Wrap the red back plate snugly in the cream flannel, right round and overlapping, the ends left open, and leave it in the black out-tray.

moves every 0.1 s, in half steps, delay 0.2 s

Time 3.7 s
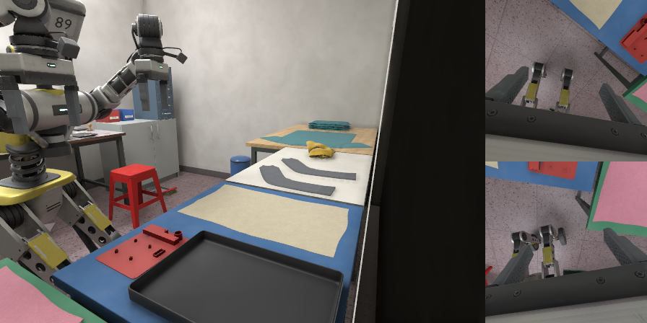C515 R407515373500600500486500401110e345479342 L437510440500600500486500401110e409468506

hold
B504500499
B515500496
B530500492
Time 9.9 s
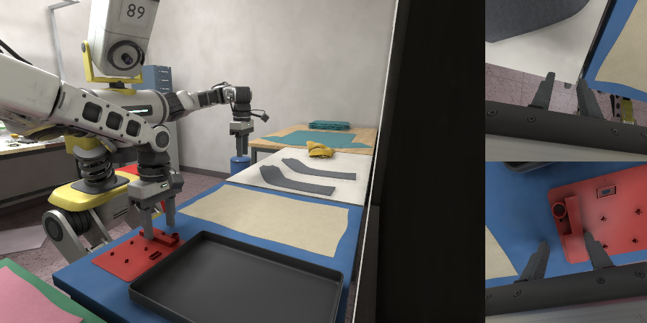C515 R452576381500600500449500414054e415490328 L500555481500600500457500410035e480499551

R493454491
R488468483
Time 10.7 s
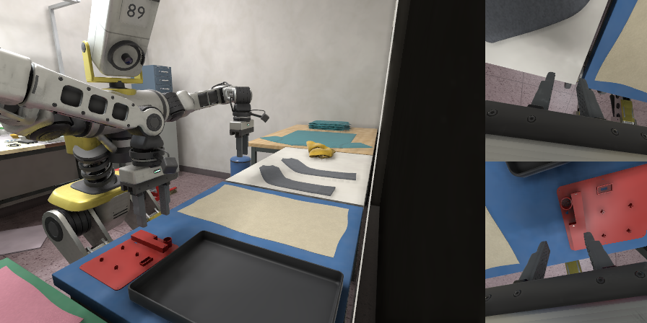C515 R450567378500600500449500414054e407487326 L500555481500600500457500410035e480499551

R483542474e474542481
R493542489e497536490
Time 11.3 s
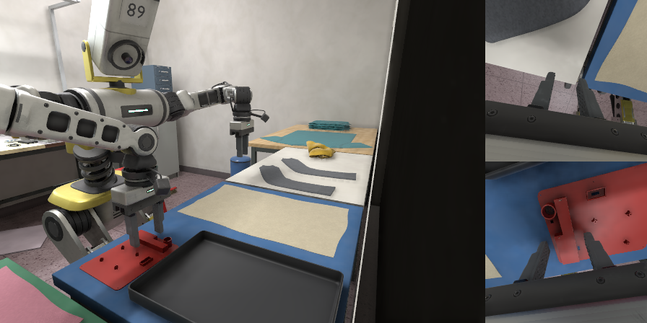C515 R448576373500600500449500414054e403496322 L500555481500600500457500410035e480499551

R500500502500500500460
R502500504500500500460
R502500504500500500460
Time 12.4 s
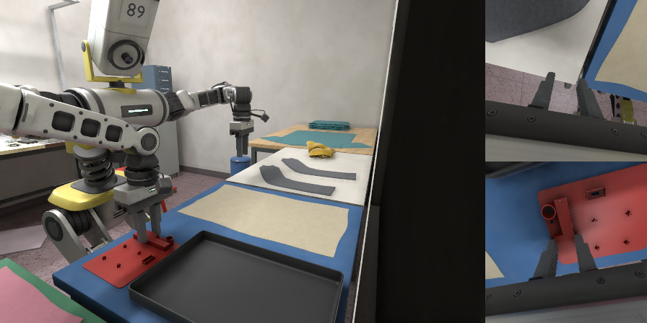C515 R448575375500600500449500414027e405495323 L500555481500600500457500410035e480499551

R563458544
R580478556e593472547
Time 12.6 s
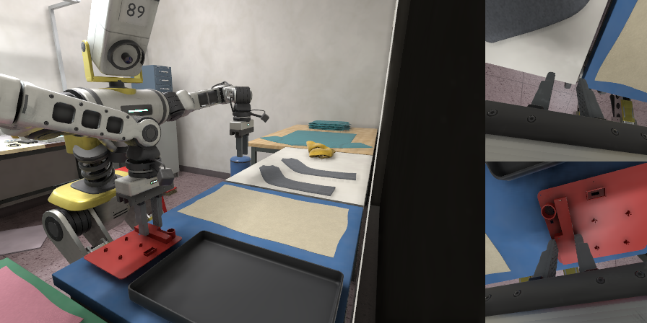C515 R451569376500600500449500414027e408491325 L500555481500600500457500410035e480499551

R585492559e596480556
R585498561500500498500
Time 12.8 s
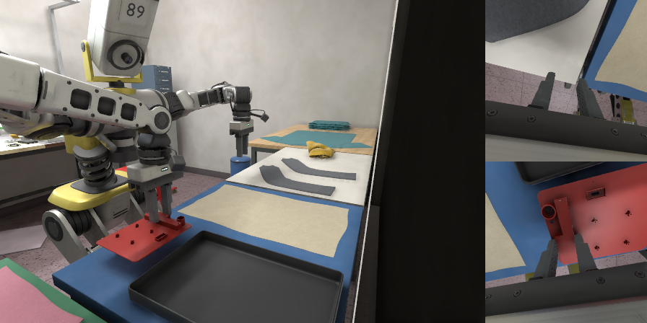C515 R456565380500600500449500414027e413490327 L500555481500600500457500410035e480499551

R585500561
R587500561
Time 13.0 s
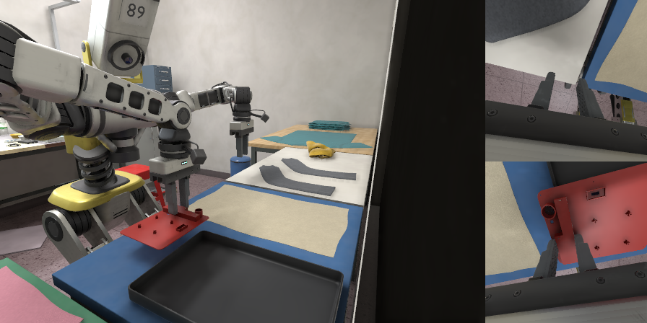C515 R468564388499600500449500414027e428487336 L500555481500600500457500410035e480499551

R587500559
R587500559
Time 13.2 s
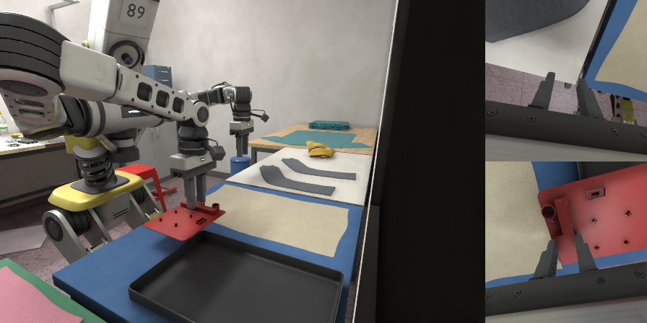C515 R474564393500600500449500414027e432488339 L500555481500600500457500410035e480499551

R587500559
R587500559e557516579
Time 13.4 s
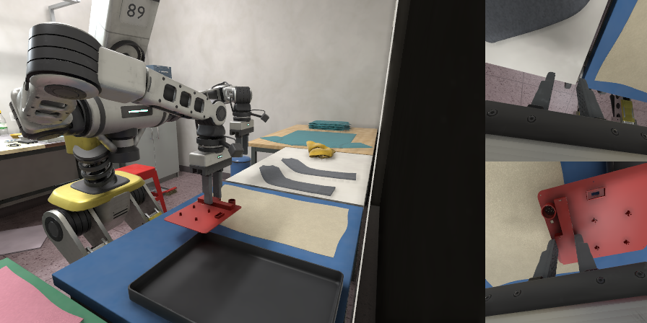C515 R486564401499600500449500414027e444490350 L500555481500600500457500410035e480499551

R587500559e551516585
R587500559
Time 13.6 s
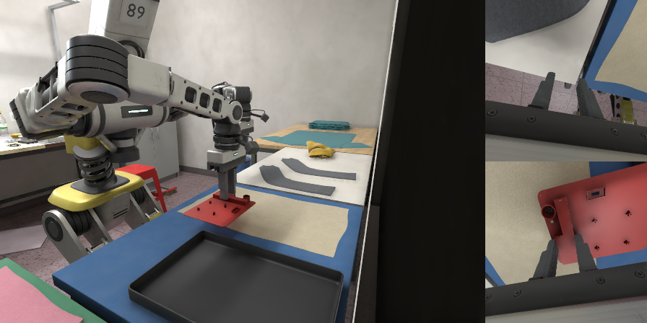C515 R493564406499600500449500414027e447491354 L500555481500600500457500410035e480499551

R584506557
R571530547
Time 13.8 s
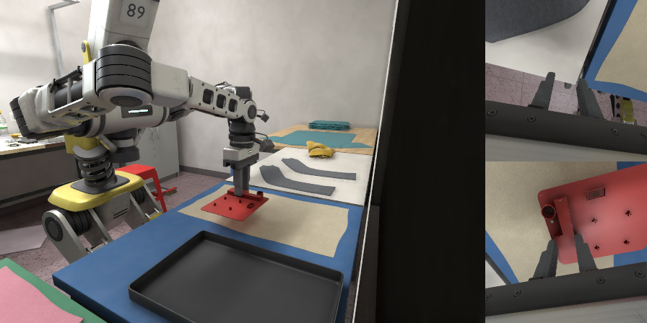C515 R502564413499600500449500414027e453493363 L500555481500600500457500410035e480499551

R552552535
R530554517
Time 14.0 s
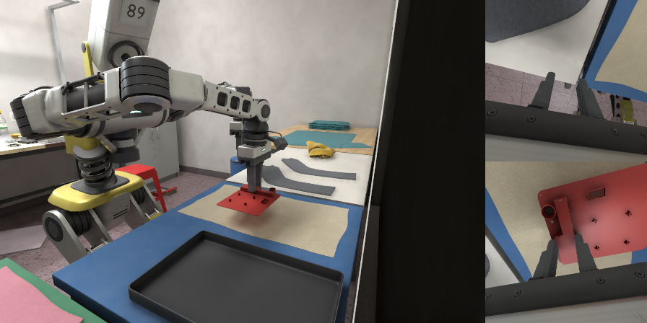C515 R511565419499600500449500414027e457496373 L500555481500600500457500410035e480499551

R513544505
R504524498
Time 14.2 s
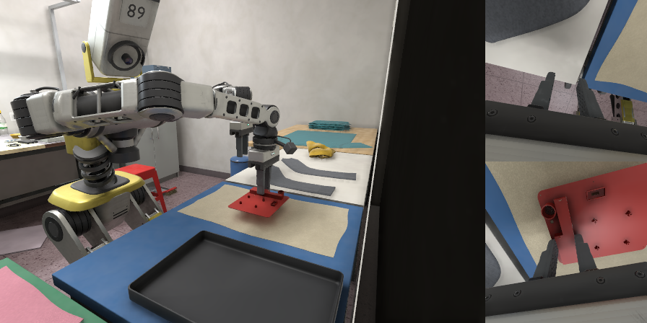C515 R517572424499600500449500414027e461504383 L500555481500600500457500410035e480499551

hold
R500500498
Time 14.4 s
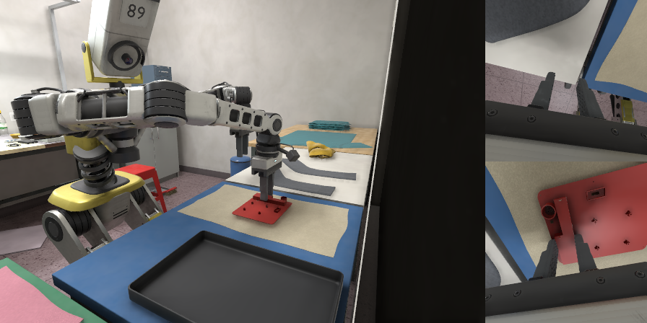C515 R518575425500600500449500414027e461505383 L500555481500600500457500410035e480499551

hold
R500500500500498500510
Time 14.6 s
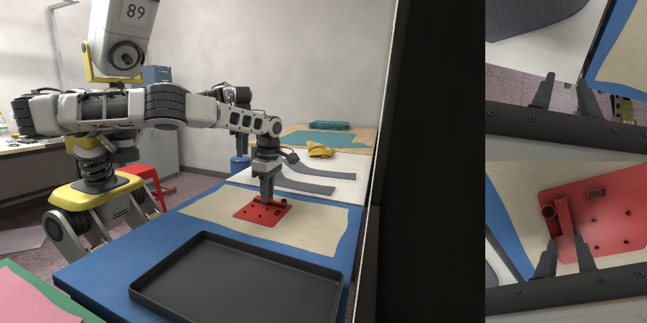C515 R518576424500600500449500414027e461505383 L500555481500600500457500410035e480499551

R500498498500498500508 L500498500
hold
